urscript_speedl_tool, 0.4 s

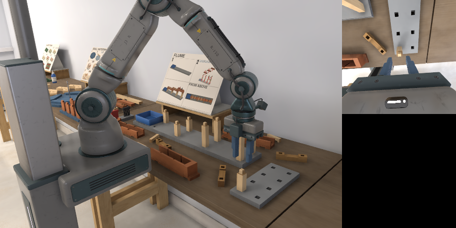R 199 410 787, 0 100 1, 66 0 -76, 38. Base. Camera 548, -2 32 95, 100 5 0

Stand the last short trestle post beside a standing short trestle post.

speedl(in_tool([-0.002, 0.007, 0.051, 0.00, 0.00, 0.00]), a=5)
rq_move(166)
set_base([0.000, 0.000, 0.000])
